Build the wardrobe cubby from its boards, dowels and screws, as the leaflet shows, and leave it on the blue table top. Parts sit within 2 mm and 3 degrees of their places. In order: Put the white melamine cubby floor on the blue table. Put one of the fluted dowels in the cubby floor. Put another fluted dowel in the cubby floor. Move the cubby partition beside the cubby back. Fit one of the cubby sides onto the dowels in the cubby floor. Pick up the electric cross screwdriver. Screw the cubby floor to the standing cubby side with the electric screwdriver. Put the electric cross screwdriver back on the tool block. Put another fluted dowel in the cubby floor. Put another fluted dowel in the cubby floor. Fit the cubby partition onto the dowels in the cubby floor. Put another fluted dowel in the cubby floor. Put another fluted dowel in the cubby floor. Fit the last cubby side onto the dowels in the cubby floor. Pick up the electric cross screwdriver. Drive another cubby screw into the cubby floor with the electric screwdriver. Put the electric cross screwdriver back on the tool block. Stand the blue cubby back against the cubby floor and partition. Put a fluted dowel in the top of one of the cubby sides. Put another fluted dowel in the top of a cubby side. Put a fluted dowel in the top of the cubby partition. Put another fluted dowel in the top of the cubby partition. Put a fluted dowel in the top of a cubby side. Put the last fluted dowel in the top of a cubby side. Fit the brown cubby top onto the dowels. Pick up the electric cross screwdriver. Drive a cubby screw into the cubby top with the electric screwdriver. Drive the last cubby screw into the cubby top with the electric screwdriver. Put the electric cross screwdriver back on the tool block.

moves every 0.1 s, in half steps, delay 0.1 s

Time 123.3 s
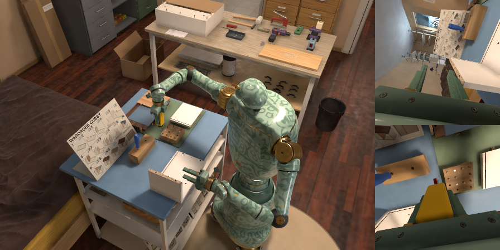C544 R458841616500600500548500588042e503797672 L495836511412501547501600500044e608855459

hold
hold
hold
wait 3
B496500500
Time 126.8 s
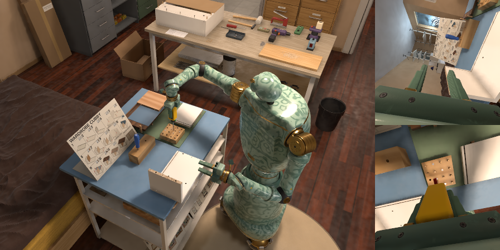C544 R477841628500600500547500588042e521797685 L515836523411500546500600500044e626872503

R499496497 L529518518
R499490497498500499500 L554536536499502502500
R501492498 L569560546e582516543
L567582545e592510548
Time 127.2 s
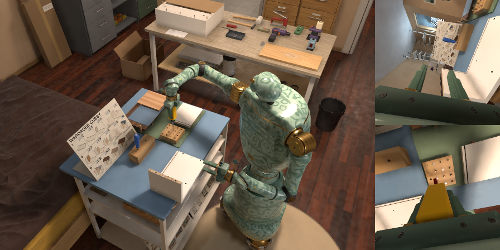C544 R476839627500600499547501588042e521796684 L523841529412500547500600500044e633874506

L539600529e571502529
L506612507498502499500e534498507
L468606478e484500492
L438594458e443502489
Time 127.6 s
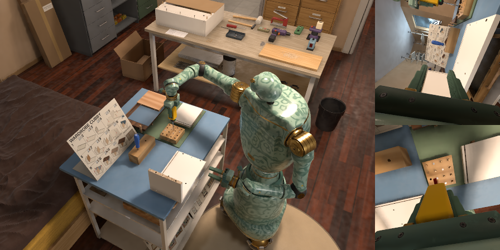C544 R476839627500600499547501588042e521796684 L529863533412500548500600499044e649875512

L426588450e422502492
R500500500 L430578452501500498500e420498496
L457546469
L485516489
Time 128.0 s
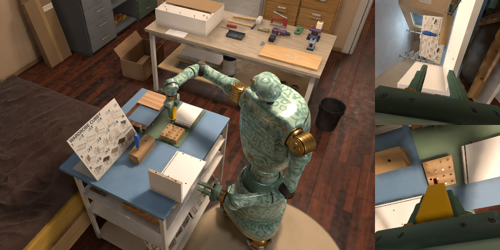C544 R476840627500600499547501588042e521796684 L514880523412499548499600501044e632875512

L499504497498500499500
hold
L500502500
R502502501
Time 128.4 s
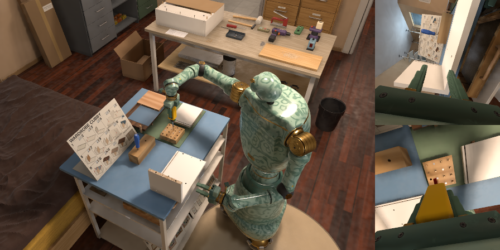C544 R476839627500600499547501588042e521796684 L513881522412500548500600500044e631875512

R500512500
R500522500
R500522500
R500516500
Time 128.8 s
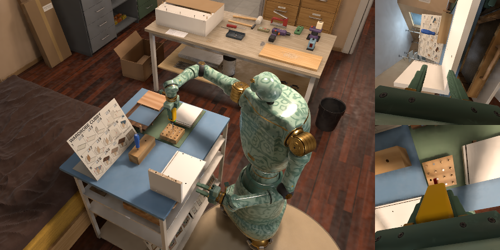C544 R476843627500600499547501588042e521797684 L513881522412500548500600500044e631875512

R502510501
R502510501
R500510500
R502508501500498500500
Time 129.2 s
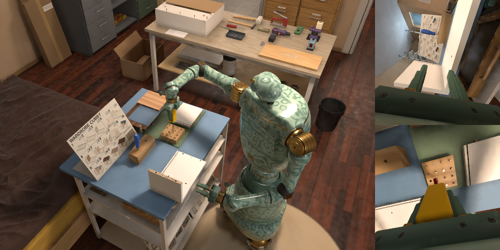C544 R476845627500600499547501588042e521797684 L513880522412500548500600500044e631875512

hold
R500508500500500500500
hold
hold
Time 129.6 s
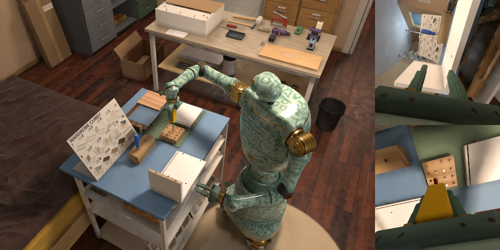C544 R476845627500600499546501589042e521797685 L514880522412500548500600500044e631875512

hold
R502506501
R504502502
R502498501
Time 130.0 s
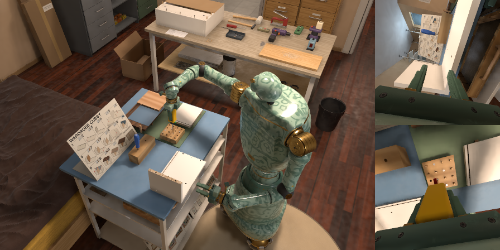C544 R476845627500600499546501589042e521797684 L514880522412500548500600500044e631875512

R502492501
R501484498
R501476498
R502464501
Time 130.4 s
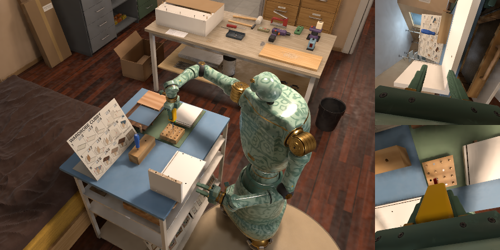C544 R476842627500600499546501589042e521797685 L513880523412500548500600500044e631875512

R503452499
R509454495
R512464493
R509480495
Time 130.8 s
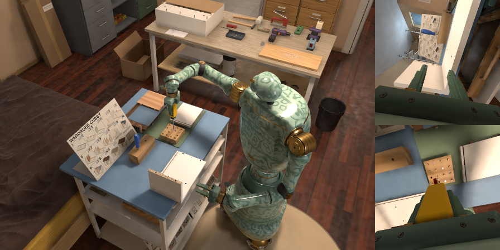C544 R477833627500600499546501589042e520796684 L513880522412500548500600500044e631875512

hold
hold
hold
L503526504
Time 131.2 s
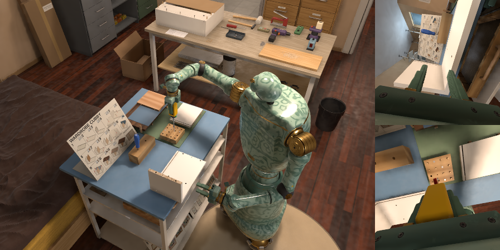C544 R478831627500600499546501589042e520795684 L513880523412500548500600500044e631875512

L503550508501498498500
L503560508502498496500
L503556508
R503500499 L502534505
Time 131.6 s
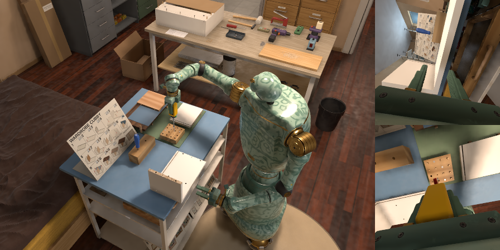C544 R478831627500600499546501589042e520795684 L514890524412500547501600501044e630876515

L501512503
hold
hold
hold
L474502512503498499500
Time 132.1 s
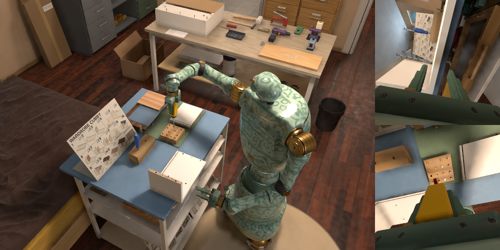C544 R478831627500600499546501589042e520795684 L514893525412500547501600501044e630876517

L451500525
L451500525
L463502518
L472502513500500500500
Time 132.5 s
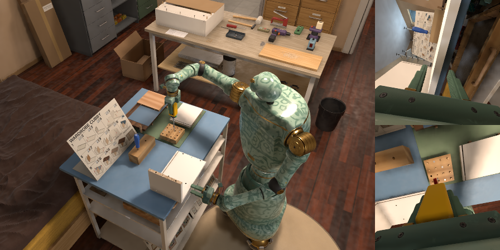C544 R478832627500600499546501589042e520795684 L505893529411500546501600502044e622875520

L474500514
L474502514
L477502511
L489504506
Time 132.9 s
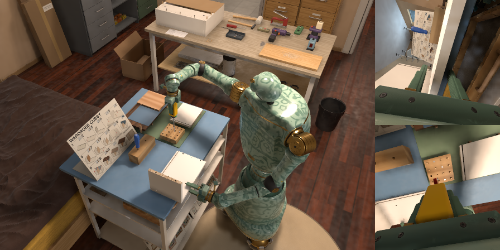C544 R478831627500600499546501589042e520795684 L499893532411500546501600502044e615873521

L495502502
hold
L501502498500500500460
L503502499500500500460
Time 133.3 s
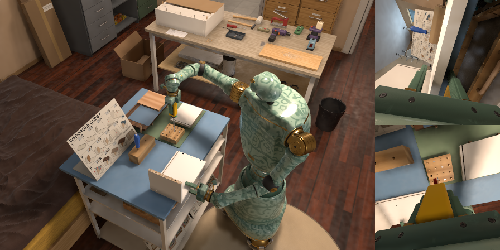C544 R478831627500600499546501589042e520795684 L498892533411500546501600502042e614872522

L502502501500500500473
hold
L500502500
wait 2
L510484493494500493500
L519466489490500484500
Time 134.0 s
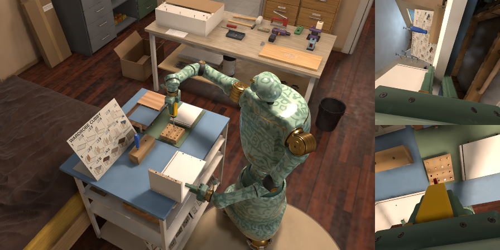C544 R478831627500600499546501589042e520795684 L498893533411500546501600502016e614872522

L524460487487502485500
L525456490488504488500
L526450492487504485500
L526440492486502482500
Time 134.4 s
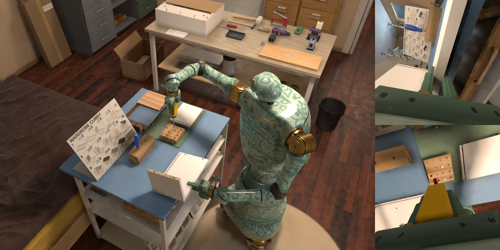C544 R478831626500600499546501589042e520795684 L502886530413519546518598493016e621873508

L523440493487502481500
L518442495488502483500
L515444496488502483500
L512448497489502481500
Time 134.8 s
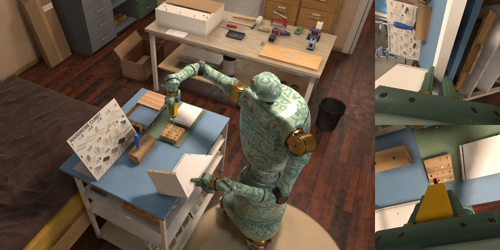C544 R478832627500600499546501589042e520795684 L508874528422547541542588479016e618869499

L506450501491500482500
L504450502491500482500
L507436503490502480500
L510420502489502477500
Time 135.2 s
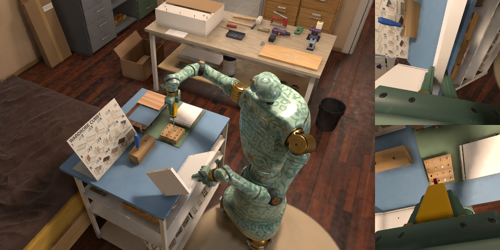C544 R478831626500600499546501589042e520795684 L510866526433566535559575471016e609863494

L513402500486502474500
L518394500484502473500
L520392500482506472500
L520398500481512474500
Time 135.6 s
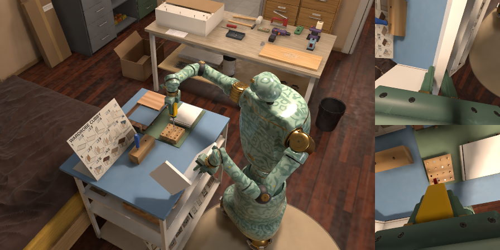C544 R478832626500600499546501589042e520795684 L513848525455586524577551461016e590842484

L517424506483524483500
L515456511488538492500e477446502
L513480515494546495500e483478512
L510490516495548496500e487482509
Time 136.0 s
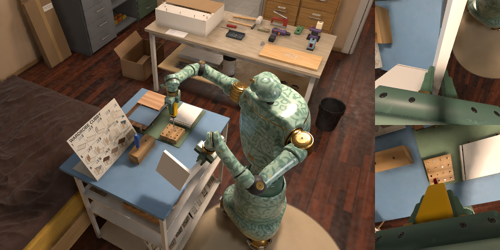C544 R478832626500600499546501589042e520795684 L517832525479596517572527437016e578818481

L512494517495548497500e490472502
L512494517495546497500e494470499
L511492514493544497500e493466501
L511494514493546497500e493464501
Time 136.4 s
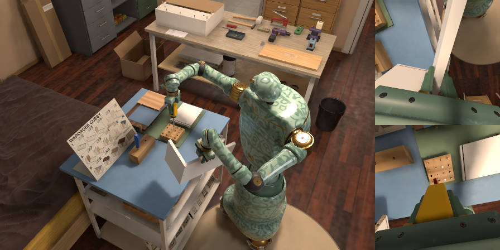C544 R478831626500600499546501589042e520795684 L519832528489598518548521415016e576814482

L509496513494546499500e494464499
L510496511493546501500e495470502
L510494511490544502500e494466504
L510494511490544502500e495464502
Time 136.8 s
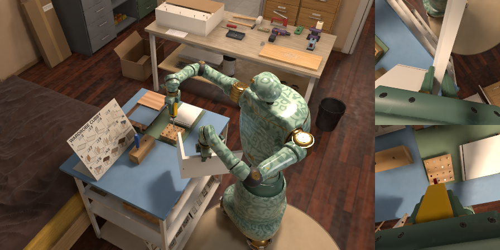C544 R478832626500600499546501589042e520795684 L521832530498599513513513402016e574808483

L510494511493546501500e496468503
L508494511493546501500e496470505
L508496511490546502500e496472505
L508496511490546502500e496474505
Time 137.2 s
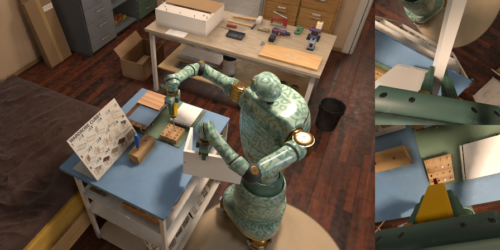C544 R478831626500600499546501589042e520795684 L522832532501600505476505403016e573802485

L506494511491544505500e498478504
L506494511493544506500e498486504
L508496511493546506500e500488500
L508496511493546506500e500490500
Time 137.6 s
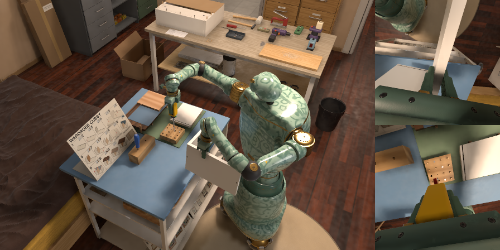C544 R478831627500600499546501589042e520795684 L523832534497600498442497419016e572800486

L506494511494544508500e500494500
L507494514494546508500e501492498
L507494512492546507500e501496498
L506496511493544506500e499504502
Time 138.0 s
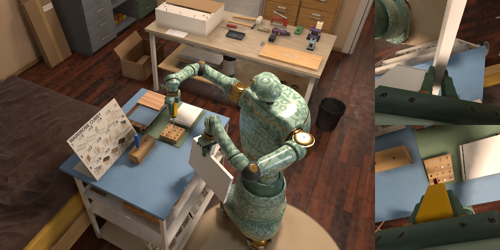C544 R478832627500600499546501589042e520795684 L524832537489599495416488447016e572802486

L505496513497544507500e504502497
L507494514498546510500e505506494
L509494513498546510500e504516495
L507496514498546508500e503524499
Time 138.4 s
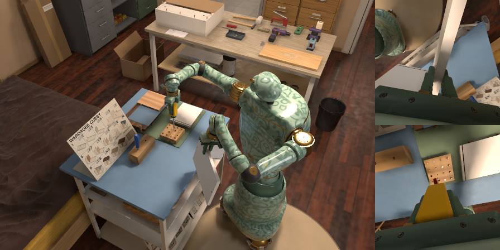C544 R478831627500600499546501589042e520795684 L525832540480598498404480482016e573806486

L506496516500544509500e506518496
L506496516499544511500e507516494
L506494516499544513500e504522500
L498496519500542513500e502534510
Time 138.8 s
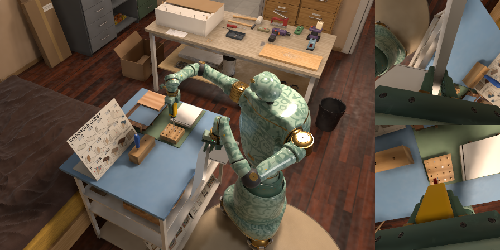C544 R478831627500600499546501589042e520795684 L526832543473596507406472518016e574814486

L468498531507534523500e500554529
L438500544513522535500e501576555
L417502550517510539500e502586585
L409504548522502539500e507576589
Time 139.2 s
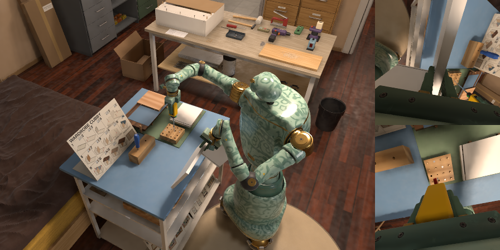C544 R478831626500600499546501589042e520795684 L518832550457588521422452540016e575830494

L421506540522498537500e514558564
L443504528520498538500
L482504509520498533500
L516506494520500529500
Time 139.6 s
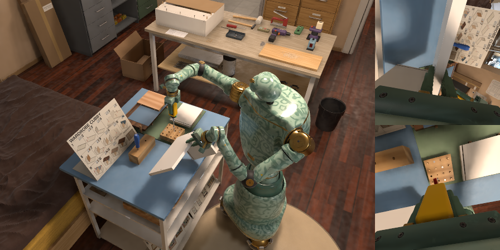C544 R478832627500600499546501589042e520795684 L500835560433566534442425531016e580847509

L530510488517502530500
L530516488516500532500
L527522490516500532500
L524526491517502530500e582548499
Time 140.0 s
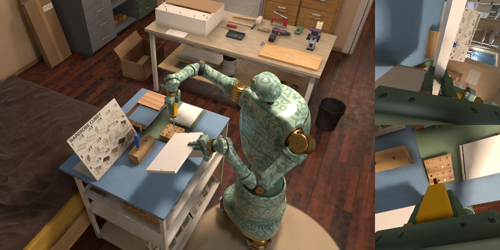C544 R478832626500600499546501589042e520795684 L504839557418540541464409519016e600863506

L521530492517502530500e580540500
L519532493517500530500e572530496
L513532495515502525500e555520495
L510528498513502519500e539512492
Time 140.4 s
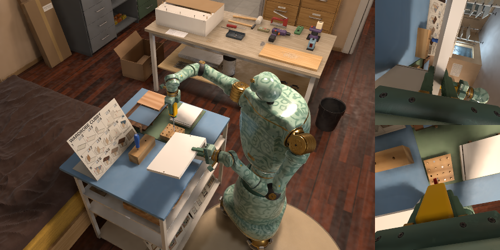C544 R478832627500600499546501589042e520795684 L507845556413519545484402509016e614869506

L507524499510500520500e530508492
L509524500510500520500
L507516499
L504510500
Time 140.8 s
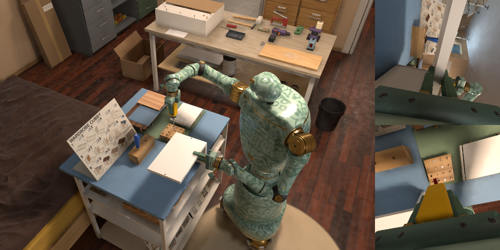C544 R478832627500600499546501589042e520795684 L509852555411503546497400502016e621871504

L504502502502502505500
hold
hold
R516464481 L502498501
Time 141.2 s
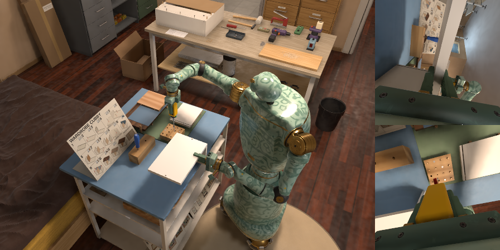C544 R478832627500600499546501589042e520795684 L509853555412502547498400500016e622871502

R531430457499502502500
R544426439
R553434430
R554438426500502500500
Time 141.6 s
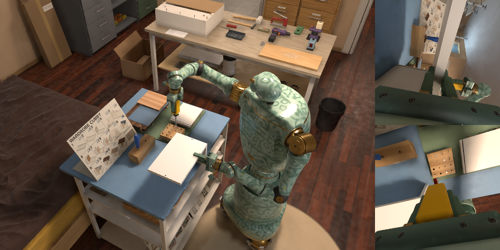C544 R483820619499600499547502588042e516792679 L509854555412502547498400500016e622871503

R554440426
R556440427e473448439
R556440427500500500500e479440437
R556440427e483438432
